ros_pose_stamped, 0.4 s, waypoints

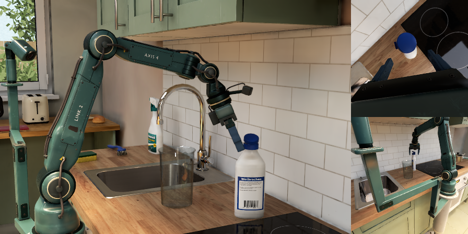R 488 -143 1131, 32 -25 -91, -60 -80 0, 93. Camera -323 -1019 1379, 55 82 -14, 83 -56 0
pose: {position: {x: 0.4880, y: -0.1429, z: 1.1314}, orientation: {x: 0.929, y: -0.308, z: 0.196, w: 0.067}}
gripper: {position: 0.0927}

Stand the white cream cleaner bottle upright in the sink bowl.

pose: {position: {x: 0.5106, y: -0.1579, z: 1.0812}, orientation: {x: 0.929, y: -0.307, z: 0.197, w: 0.067}}
gripper: {position: 0.0720}
